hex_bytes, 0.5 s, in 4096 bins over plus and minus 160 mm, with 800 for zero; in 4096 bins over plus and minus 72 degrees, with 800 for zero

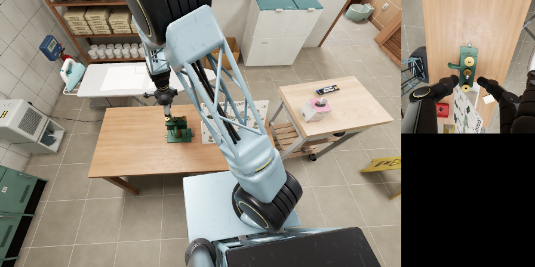R -178 770 588, 0 100 0, -12 0 99, 40, tips 0 -32 176, 30 124 157, 0 30 178, -30 124 157. Base. Camera 1882, 0 87 49, 100 0 0

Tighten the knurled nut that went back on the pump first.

5FD7CD79E7FC8085BFBD2800800800800800800800800800800800800800800800
